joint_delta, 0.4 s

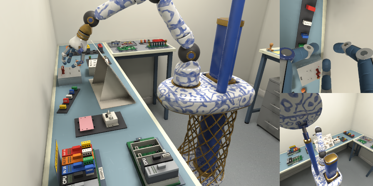R joints 17 26 4 91 -3 31 16, 659 -149 219, 51 -12 -85, 74 -43 51, 31, tips 0 -24 146, 20 12 146, -20 12 147. Torso joints 582. Base. Camera 634 967 578, -27 -85 -45, -95 30 0

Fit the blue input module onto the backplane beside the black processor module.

R500500500500500500500501t500501500i500500500m500500500 B502462500
